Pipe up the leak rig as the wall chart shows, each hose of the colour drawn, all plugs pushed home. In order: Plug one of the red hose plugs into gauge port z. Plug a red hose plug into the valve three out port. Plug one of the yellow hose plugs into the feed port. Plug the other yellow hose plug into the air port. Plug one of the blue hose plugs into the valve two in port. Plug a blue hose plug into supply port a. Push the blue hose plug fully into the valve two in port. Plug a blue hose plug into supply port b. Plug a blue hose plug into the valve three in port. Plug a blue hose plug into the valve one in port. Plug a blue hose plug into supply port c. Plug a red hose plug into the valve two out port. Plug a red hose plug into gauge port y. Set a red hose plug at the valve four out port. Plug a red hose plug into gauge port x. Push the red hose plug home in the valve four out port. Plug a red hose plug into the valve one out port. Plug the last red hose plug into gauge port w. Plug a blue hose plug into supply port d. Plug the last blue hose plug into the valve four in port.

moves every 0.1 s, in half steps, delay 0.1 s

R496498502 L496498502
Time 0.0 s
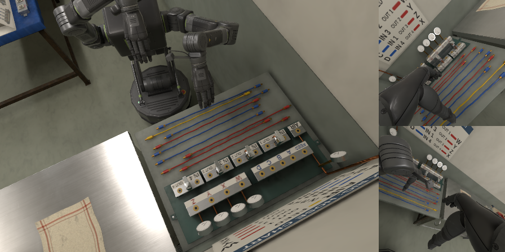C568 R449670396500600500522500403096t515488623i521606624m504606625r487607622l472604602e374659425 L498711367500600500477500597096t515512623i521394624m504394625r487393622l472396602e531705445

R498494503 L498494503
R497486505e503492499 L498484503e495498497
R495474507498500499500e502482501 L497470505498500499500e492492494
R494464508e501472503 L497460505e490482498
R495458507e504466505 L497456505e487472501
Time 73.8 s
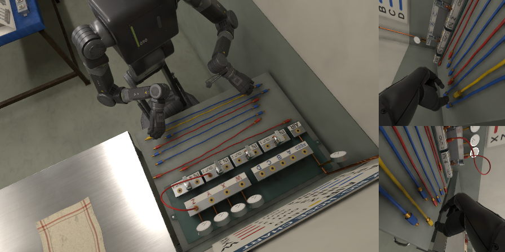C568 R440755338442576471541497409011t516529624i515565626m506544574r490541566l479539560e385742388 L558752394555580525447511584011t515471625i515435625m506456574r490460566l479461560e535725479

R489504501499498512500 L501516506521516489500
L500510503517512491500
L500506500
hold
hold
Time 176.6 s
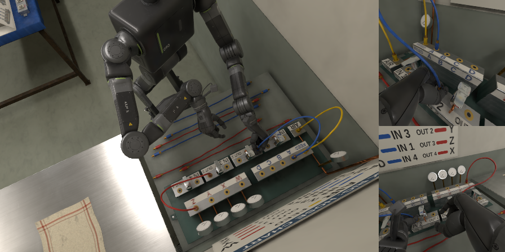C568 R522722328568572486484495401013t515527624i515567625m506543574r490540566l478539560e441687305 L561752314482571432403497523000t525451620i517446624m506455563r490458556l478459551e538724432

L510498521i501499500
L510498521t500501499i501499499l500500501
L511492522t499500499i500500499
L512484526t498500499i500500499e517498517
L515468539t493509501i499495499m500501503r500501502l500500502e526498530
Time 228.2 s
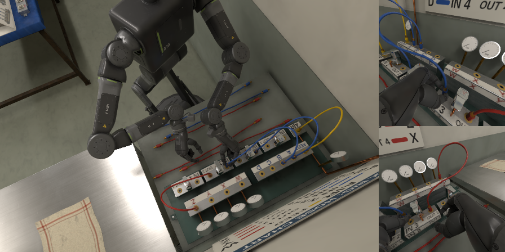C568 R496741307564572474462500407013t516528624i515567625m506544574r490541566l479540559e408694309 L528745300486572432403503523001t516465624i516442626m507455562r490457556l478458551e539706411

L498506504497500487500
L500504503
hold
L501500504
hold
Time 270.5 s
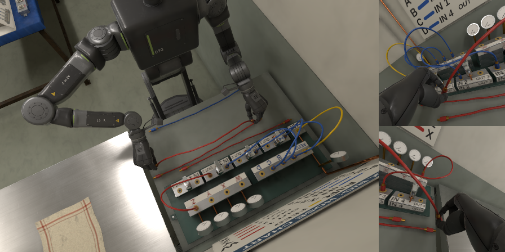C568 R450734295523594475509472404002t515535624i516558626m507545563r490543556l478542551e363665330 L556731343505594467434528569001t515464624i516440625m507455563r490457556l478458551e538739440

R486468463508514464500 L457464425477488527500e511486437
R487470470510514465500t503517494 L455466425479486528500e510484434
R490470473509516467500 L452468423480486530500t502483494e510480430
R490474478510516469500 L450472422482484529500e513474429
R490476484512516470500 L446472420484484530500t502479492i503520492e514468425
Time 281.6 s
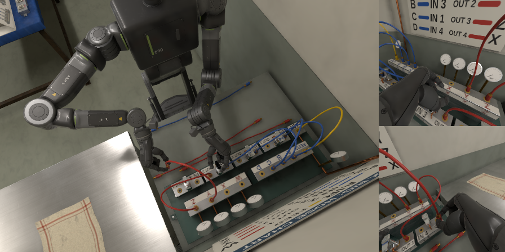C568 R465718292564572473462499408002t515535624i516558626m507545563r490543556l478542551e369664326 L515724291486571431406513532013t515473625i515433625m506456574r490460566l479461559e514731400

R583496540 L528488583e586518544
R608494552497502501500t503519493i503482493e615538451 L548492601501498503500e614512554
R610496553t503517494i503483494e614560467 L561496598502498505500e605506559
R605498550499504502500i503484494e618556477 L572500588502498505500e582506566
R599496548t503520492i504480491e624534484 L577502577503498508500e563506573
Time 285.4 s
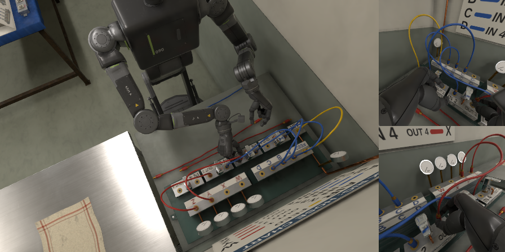C568 R541746306561572467458495409002t517535624i517558626m507546563r490543555l478542550e445703334 L559726339481572433404500527013t515473625i515433625m506456574r490460566l479461559e556731445

hold
R494504504495500502500
R491508505492500503500
R491506505
hold
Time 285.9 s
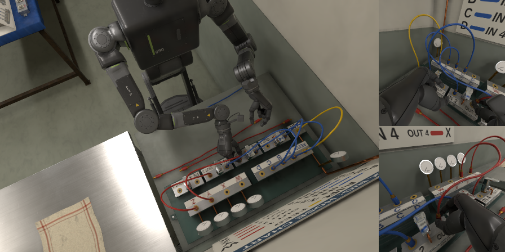C568 R540747306560572465458491410002t517535624i517558626m507546563r490543555l478542550e445703334 L559726339481572433404500527013t515473625i515433625m506456574r490460566l479461559e556731445

hold
R497498501
hold
hold
hold
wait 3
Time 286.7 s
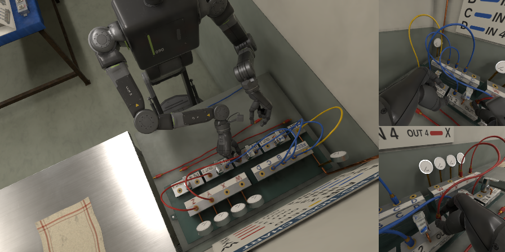C568 R540747306560572465458491410002t517535624i517558626m507546563r490543555l478542550e445703334 L559726339481572433404500527013t515473625i515433625m506456574r490460566l479461559e556731445

R497500501497500501500
R499502502
R499506502
R499510502
R497512501
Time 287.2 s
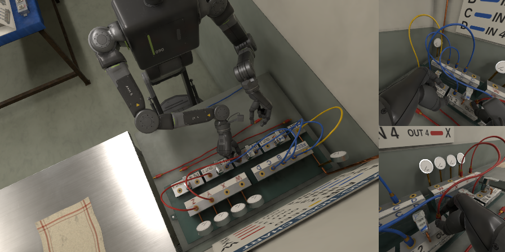C568 R540748306560572464458490410002t517535624i517558626m507546563r490543555l478542550e446704335 L559726339481572433404500527013t515473625i515433625m506456574r490460566l479461559e556731445

R497510501
R497512501t500518494i502480492r500500501l501500501
R500512500t500521492i503477490e507498503
R500512500t500524489i504473487
Rt501528487i506470485
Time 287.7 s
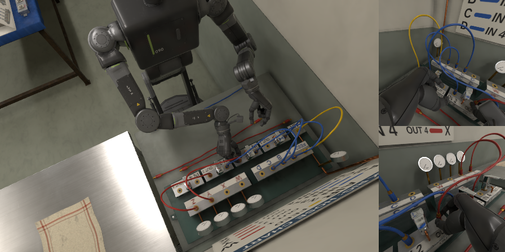C568 R540750306560571464458490410002t518535624i516558626m507546563r490543556l478542551e446705335 L559725339481572433404500527013t515473625i515433625m506456574r490460566l479461559e556731446

R499506502t501531485i507467482
Rt501533483i507464479
hold
Rt502534482i508462477
R499504502497500503500t502535481i508461476
R500502504493500506500t502536481
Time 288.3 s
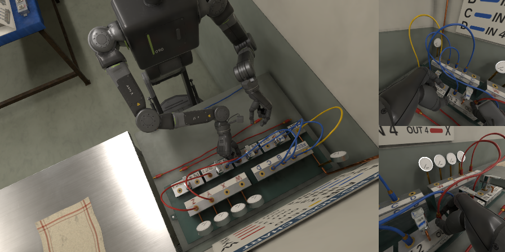C568 R540751306560571463458489410000t518536623i516558626m507546563r490543556l478542551e446704335 L559726339481572433404500527013t515473625i515433625m506456574r490460566l479461559e556731446

R500508504494500504500
R500518504e502518514
R498526505e499524517
R498532505e498526519
R498536505e498524519
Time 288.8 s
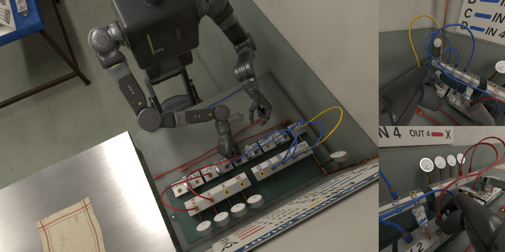C568 R540751307559570460458484411000t518538623i516559626m507546563r490543556l478542551e447706338 L559725339481572433404500527013t515473625i515433625m506456574r490460566l479461559e556731446

R500536504e500524520
R498532505e499522517
R498528505e498518514
R496516498t500530482i509456474e497510507 L500500496
R496504494
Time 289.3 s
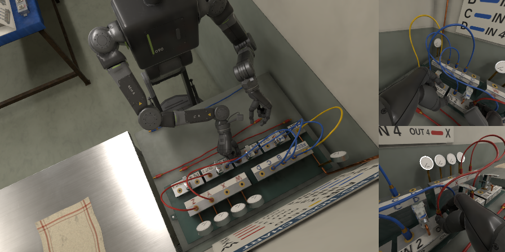C568 R541754308559570459458484411000t522543621i516564627m507546563r490543556l478542551e447710341 L559725339481572433404500527013t515473625i515433625m506456574r490460566l479461559e556731446

R496502494
hold
Rt500531482i509457475
hold
Rt500524488i507466484
R497502497t500509497i502488497
R497498497t500499500i500501500
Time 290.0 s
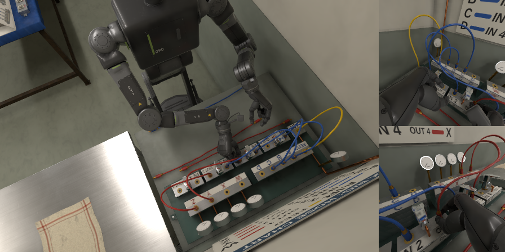C568 R541753307559571461458485410000t521541622i515562626m507546563r490543556l478542551e446710340 L559725339481572433404500527013t515473625i515433625m506456574r490460566l479461559e556731445

R496498498t500499500i500501500
R496496498t500499499i500502499
R489488504t500499499i500502499
R480478511t499495500i500505499m500500502r500499501l500499501
R466460522t496491502i499503500m500498506r500500503l500500503
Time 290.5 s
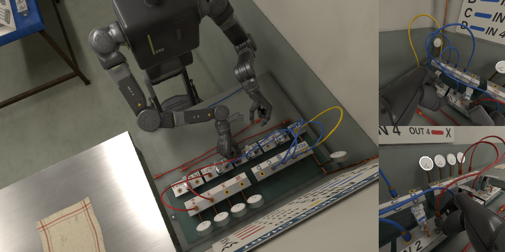C568 R539752307558571461458485410003t521537622i515565626m507546563r490543556l478542551e446710340 L560726338481572433404500527013t515473625i515433625m506456574r490460566l479461559e556731445

R454446529i500501500m500499504r500499504l500499504e463492474
R453442531t496494502i500499500m500499504r500497504l501498506
R455444530r500497504
R455446530r500498504l500499502
R458448529i500499500m499500502r500500502l500500502
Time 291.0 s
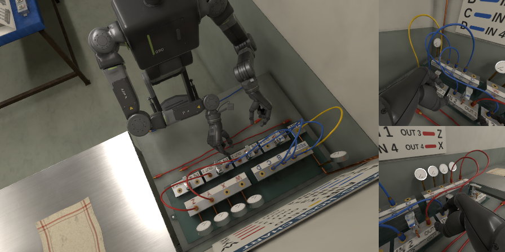C568 R529739314558571461458485410013t516528624i515567626m507544569r490540562l479540558e437709334 L559726338481572433404500527013t515473625i515433625m506456574r490460566l479461559e556731445

R469464519t499500500r500500502e484490486
R484480510m500500502
Rm500500502r500500502l501499501
Rm500500502r500501501
Rm500500502r500501501
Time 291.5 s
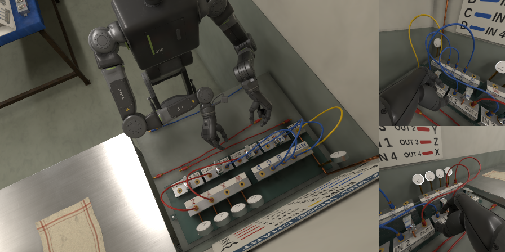C568 R524732318558571461458485410013t515527624i515567626m506543572r490540566l479539560e433708332 L559726339481572433404500527013t515473625i515433625m506456574r490460566l479461559e556731445

Rm500500502
Rm500500502 B499499499
B493493494
R496498500 B483482485
B473471476
B469467473
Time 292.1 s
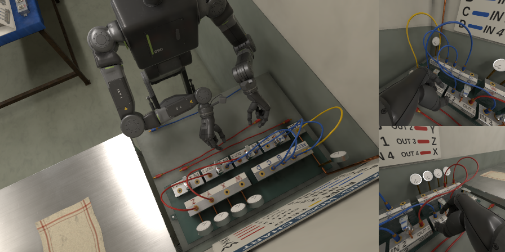C568 R516733318557572459455485412013t515527624i515567626m506543574r490540566l479539560e421708336 L552726337478572434405499530013t515473625i515433625m506456574r490460566l479461559e548731444

B471470475
B480479483
hold
hold
hold
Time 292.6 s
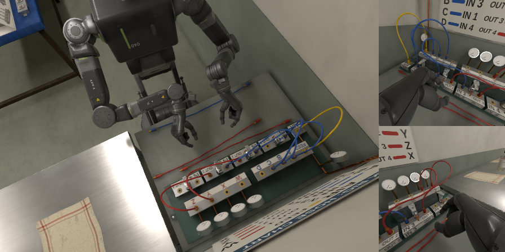C568 R492732321555571456450485415013t515527624i515567626m506543574r490540566l479539560e406708342 L529725338475572435407501536013t515473625i515433625m506456574r490460566l479461559e538731444

hold
hold
hold
hold
hold
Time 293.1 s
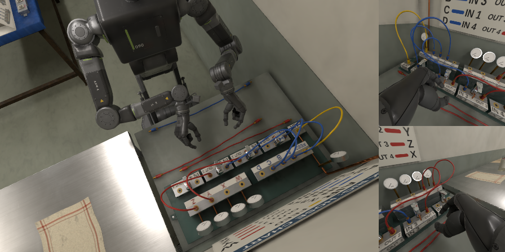C568 R494732320555571456450485415013t515527624i515567626m506543574r490540566l479539560e405708342 L531725337475572435407500536013t515473625i515433625m506456574r490460566l479461559e538731444

hold
hold
R489502494501496509500t500501500i500498500 L514508507506504494500t500499500i500501500
R477506488502492520500t500504499i500495499l500500499 L528518516515506486500t500496499i500503499
R471510481503488529500t500501500i500498500 L541526523522508480500t501491498i501508498m500500498r500500499l500499499
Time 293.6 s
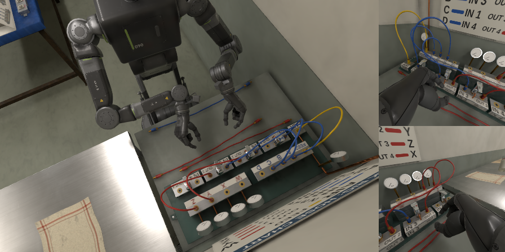C568 R493733319552574457452483414012t515528624i515566626m506543574r490540566l479539560e404707341 L534727338476574438407501537012t515472625i515434625m506456574r490460566l479461559e541729446

R469512479503486533500 L549532524524510479500t500497500i500502500m499500500r499500500l500500501
R467512478503484535500 L551534524527512478500t500495499i500505499m500500499r500500499l500500499
R467512478504484536500l500500501e479470480 L551534524527512478500t499505501i499497501m500500501r500500501l500500501
R467512478504484536500e484468479 L548534526527510478500
R467514478503486535500e487472483 L546532525527510478500t500505501m500500501
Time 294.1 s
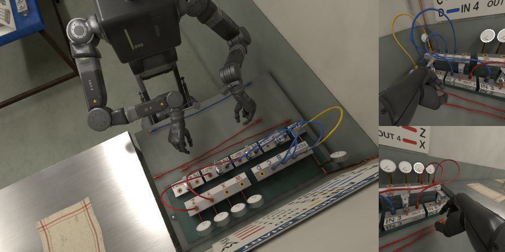C568 R485737314535587464469475408011t515529624i515565626m506543574r490540566l479539559e399702337 L546736345486589457412508546004t515466624i516439624m506457573r490460565l478461559e549723450

R467516480503486535500 L541530521528512476500
R469512479503486535500 L534524516527512478500i500499500
R467514478504484536500 L530522513527510478500
R469514479505484534500 L524520511525510477500
R467516478504484536500 L518518510528512476500
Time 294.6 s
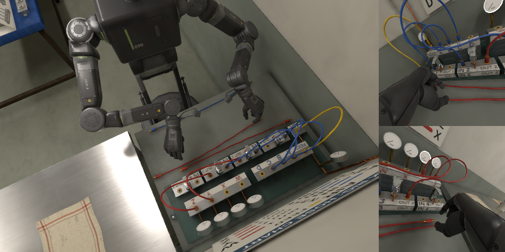C568 R476742308507595470493471405011t515529624i515565626m506543574r490540566l479539560e396694333 L558745351503598483420513558011t515471625i515436625m506456574r490460566l478461560e556716449

R469514480503486535500 L514516509527512478500
R469514480503486535500e499476491 L513512507527510478500e509488475
R469516480503484535500e499476491 L511512506525510477500
R467514478503484535500e501478492 L509512503526512475500
R469516480503486535500 L505512504527512478500
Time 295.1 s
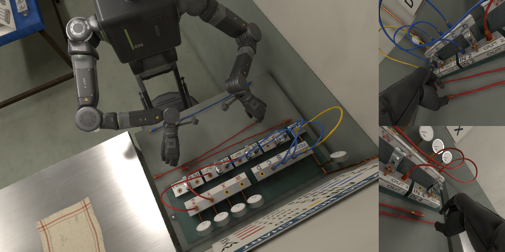C568 R467746302481594472516474405011t515529624i515565626m506543574r490540566l479539560e395689331 L563749354523597506429513569011t515471625i515435625m506456574r490460566l478461560e557714443

R469516480503486535500 L503510503527510478500
R469516480505484534500 L502510501527510478500
R469516480505484534500 L504510501527512478500
R469516480503486535500 L503510503525512477500
R468518482503486535500 L502512505525512477500
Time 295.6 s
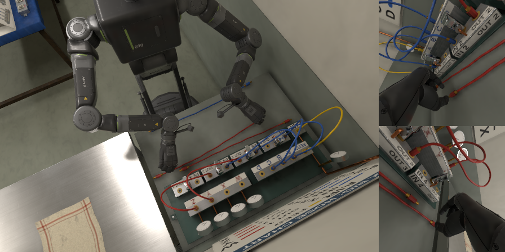C568 R459750297458586471533484407011t515529624i515565626m506543574r490540566l479539560e395686330 L565752354541588524438508578011t515471625i515435625m506456574r490460566l478461560e557714437

R468518482503484533500 L503512503525510477500
R470516483502486530500e507490498 L503510503524510481500
R474512484501488526500e510490497 L501508503521508484500
R484506490500494517500 L501504503513506488500
R491504497501496509500 L499502502506502494500
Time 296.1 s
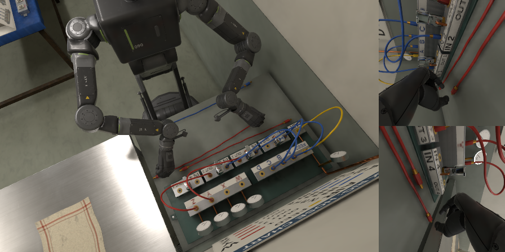C568 R451755291438571465548499412011t515529624i515565626m506543574r490540566l479539560e398684329 L568755356560571537446500584011t515471625i515435625m506456574r490460566l478461560e555715431

hold
L497498501500500500500
hold
hold
R498514499500512500500 L499512502
R497530497500520500500 L499528502
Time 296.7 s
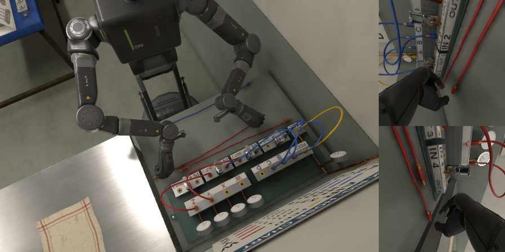C568 R450755291437569465549500413011t515529624i515565626m506543574r490540566l479539560e398684329 L568755356561569538447500585011t515471625i515435625m506456574r490460566l478461560e555715431

R498534499500516500500 L499532502
R498528499 L497528501
R497520501 L497520501
R497514501 L497514501
hold
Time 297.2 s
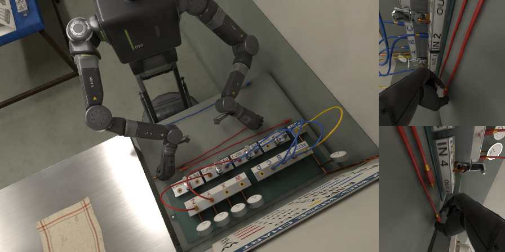C568 R450763291434569472540500408011t515529624i515565626m506543574r490540566l479539560e402690332 L568763356561569538447500585011t515471625i515435625m506456574r490460566l478461560e553717431

R497502501 L497500501
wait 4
R499500502
hold
hold
R497500501t500505500i500494500 Lt501494500i500504501
Li500504500
Rt501506500i501493500 Lt501494500i501505500
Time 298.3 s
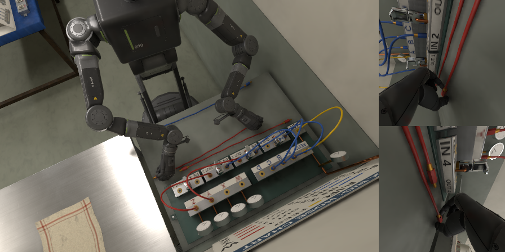C568 R450764291434569471540500408010t515529625i515564626m506543574r490540566l479539560e403691332 L568764356561569538447500585010t514471625i515436626m506456574r490460566l478461560e553717431

Rt500505500i501491499 Lt500495500i501508500
Rt500505500i501491499 Lt501495500i501507500
Rt500504499i501492498 Lt501498499i501504499
Rt502514495i503483494m500500498r500500498l500501498 Lt501489496i502512495m500500499r500500499l501500499
Rt503523490i505475488m500500497r500500497l501500497 Lt502480492i504521491m500500497r500500497l501500497
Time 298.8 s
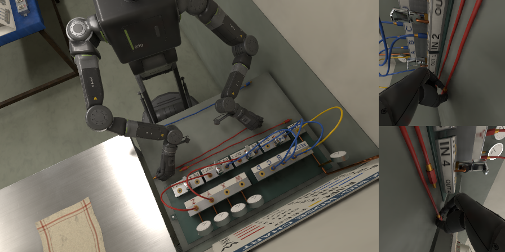C568 R450764291434569471540500408002t515534625i515560627m506543574r490540566l479539560e403691332 L568763356561569538447500585002t515465625i515439627m506456574r490460566l478461560e553717431

Rt503526489i505473487m500500497l501500497 Lt503474489i505527488
Rt503527489i505472487m500500497r500500497l501500497 Lm500500497r500500497l501500497
Rt503526489m500500497r500500497 Lt503476490m500500497r500500497l501500498
Rm500500497l500500498 Lm500500497r500500497l500500498
Rm500500497r500500497l500500498 Lm500500497r500500497l500500498
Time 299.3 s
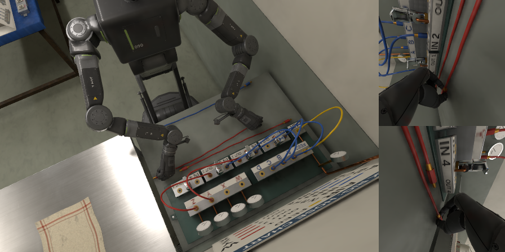C568 R450763291434569471540500408000t515536624i516558626m506544569r490540562l479539556e403691332 L568763356561569538447500585000t515463624i516440626m506456570r490460562l479461556e553717431

hold
Rm500500497r500501497l500501498 Lm500500497r500499497l500499498
hold
Rm500500497l500501498
Rm500501498r499501498 Lm500500497r499499498l500499498
hold
R499498502501500496500 L497494503499500504500
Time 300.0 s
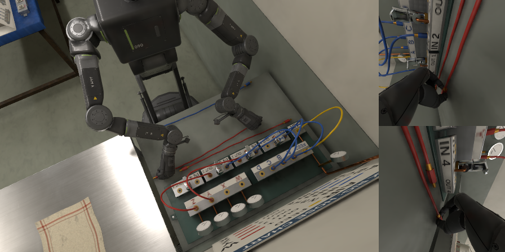C568 R450763291434569471540500408000t515536624i516558626m507544563r490541557l479541552e403691332 L568763356561569538447500585000t515463624i516441626m506456564r490459557l478459552e553717431

R499488502505500491500t504525489r500502499l500501499 L495484502497500508500m500499499r500498499e511488506
R499472502507500486500 L496470501493500513500t503479492i504523490l500499500
R497456501507500479500t504522491i504475489m500500499 L496454499490500518500t502486495i502516494
R499448504511500476500t503515495i502482493e455466484 L496448501486500523500t502489497i502513496
R499446502511500474500t502512496i502486495e454464486 L496446501486500523500
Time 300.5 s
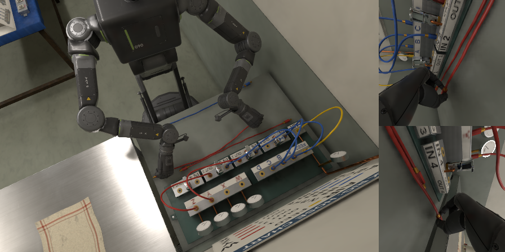C568 R451758291442578475540500408001t515536624i516558626m507545563r490543556l478542551e397688330 L567757355553578534447500585001t515464624i516441626m507455563r490457556l478458551e556714434

R499456502509500480500 L497456501490500518500
L498476499495500509500
R500494500
hold
hold
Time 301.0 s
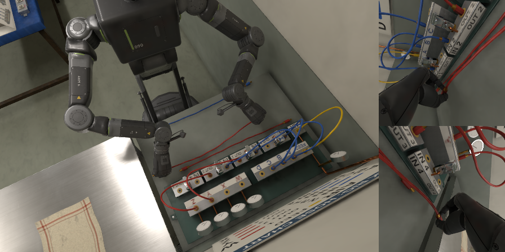C568 R451751291451585479540500408002t516535624i516558626m507545562r490543556l478542551e390682328 L567751355545585528447500585002t515464625i516441626m507455563r490457556l478458551e559711437

hold
hold
hold
hold
R497498501
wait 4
R497492497498502489500 L495490496490500505500
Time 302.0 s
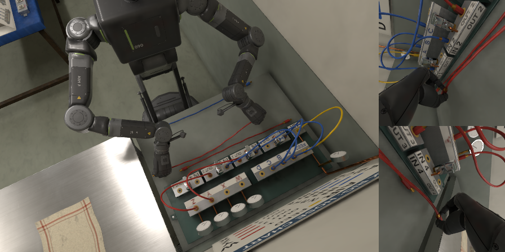C568 R451751291451585479540500408002t516535624i516558626m507545562r490543556l478542551e390682328 L567751355545585528447500585002t515464625i516441626m507455563r490457556l478458551e559711437

R494488494495504477500t502518494i503481493 L490480492481498510500t502483494i503517494
R491482490494504470500 L487472489474496514500t502482493i503518493
R491482490493504466500t502519494i503480493 L486470486469496517500
R493480489492506461500 L486468485468496518500
R493482489492506461500 L485470482468494518500
